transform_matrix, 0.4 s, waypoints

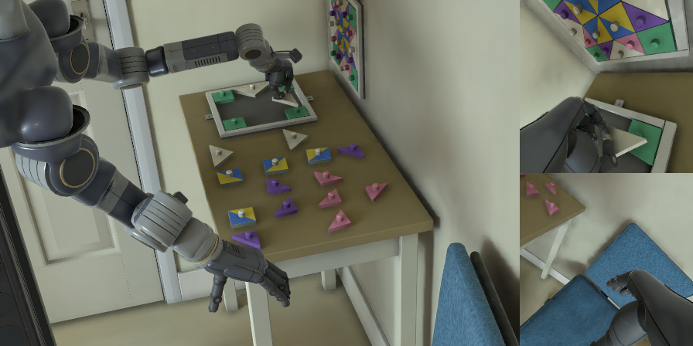R 342 -318 92, 0 0 -100, 100 0 0, 96, tips 15 -12 123, 21 106 124, 4 106 125, -13 107 122, -28 104 102. L 593 469 51, 2 3 -100, -61 -79 -4, 1, tips 18 -34 106, 19 -57 108, 6 -43 68, -10 -41 61, -22 -40 55. Base. Camera 226 -1346 1001, 13 83 -54, 97 -21 -9
right matrix: 0.000 1.000 -0.002 0.342 1.000 0.000 -0.001 -0.318 -0.001 -0.002 -1.000 0.092; gripper: 0.096; thumb: 0.015 -0.012 0.123; index: 0.021 0.106 0.124; middle: 0.004 0.106 0.125; ring: -0.013 0.107 0.122; little: -0.028 0.104 0.102
left matrix: 0.794 -0.608 0.022 0.593 -0.608 -0.793 0.031 0.469 -0.001 -0.039 -0.999 0.051; gripper: 0.001; thumb: 0.018 -0.034 0.106; index: 0.019 -0.057 0.108; middle: 0.006 -0.043 0.068; ring: -0.010 -0.041 0.061; little: -0.022 -0.040 0.055
base: 0.000 0.000 0.000

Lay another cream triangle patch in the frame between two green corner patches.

right matrix: 0.000 1.000 -0.002 0.342 1.000 0.000 -0.001 -0.319 -0.001 -0.002 -1.000 0.092
left matrix: 0.791 -0.611 0.023 0.622 -0.612 -0.790 0.036 0.519 -0.004 -0.043 -0.999 0.036; gripper: 0.000; thumb: 0.018 -0.035 0.105; index: 0.019 -0.055 0.107; little: -0.021 -0.040 0.056
base: 0.000 0.000 -0.001
